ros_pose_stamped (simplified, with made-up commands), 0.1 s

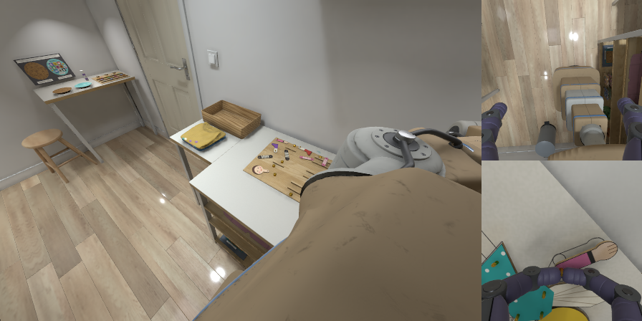R -183 -694 42, 0 0 -100, 72 -69 0, 0, tips 0 -9 129, 0 8 130. L 383 143 410, 0 0 -100, 0 -100 0, 126, tips 0 75 146, 0 -74 147. Base. Head -50 45. Camera 68 -65 585, 45 -54 -71, -77 -64 0
right_pose: {position: {x: -0.1828, y: -0.6935, z: 0.0424}, orientation: {x: 0.920, y: 0.392, z: 0.002, w: 0.002}}
right_gripper: {position: 0.0000}
right_thumb: {thumb_x: 0.0000, thumb_y: -0.0085, thumb_z: 0.1292}
right_index: {index_x: 0.0000, index_y: 0.0075, index_z: 0.1303}
left_pose: {position: {x: 0.3832, y: 0.1427, z: 0.4097}, orientation: {x: -1.000, y: 0.000, z: 0.000, w: 0.000}}
left_gripper: {position: 0.1261}
left_thumb: {thumb_x: 0.0000, thumb_y: 0.0746, thumb_z: 0.1460}
left_index: {index_x: 0.0000, index_y: -0.0740, index_z: 0.1466}
base: {forward: 0.0000, left: 0.0000, turn_left: 0.000}
head: {pan: -0.874, tilt: 0.785}

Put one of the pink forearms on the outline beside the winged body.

right_pose: {position: {x: -0.1863, y: -0.6935, z: 0.0384}, orientation: {x: 0.931, y: 0.364, z: -0.003, w: 0.000}}
right_gripper: {position: 0.0006}
right_thumb: {thumb_x: 0.0000, thumb_y: 0.0065, thumb_z: 0.1179}
right_index: {index_x: 0.0000, index_y: -0.0174, index_z: 0.1108}
left_pose: {position: {x: 0.3835, y: 0.1421, z: 0.4097}, orientation: {x: -1.000, y: 0.000, z: 0.001, w: 0.001}}
base: {forward: 0.0002, left: 0.0001, turn_left: 0.000}
head: {pan: -0.871, tilt: 0.785}
